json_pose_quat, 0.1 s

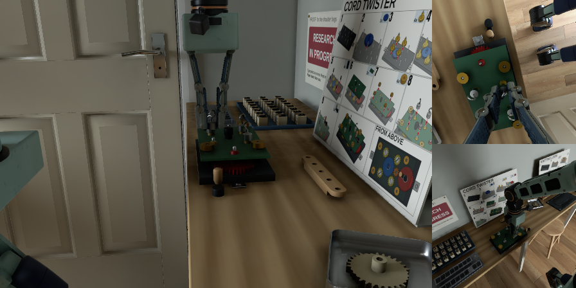R 445 87 93, 0 1 -100, -100 0 0, 17. Base. Camera 401 -610 261, 7 95 -30, 100 -8 -2
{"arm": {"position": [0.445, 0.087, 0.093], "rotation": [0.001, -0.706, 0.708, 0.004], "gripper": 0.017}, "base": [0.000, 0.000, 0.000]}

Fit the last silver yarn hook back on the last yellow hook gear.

{"arm": {"position": [0.445, 0.087, 0.085], "rotation": [0.003, -0.706, 0.708, 0.004], "gripper": 0.000}}
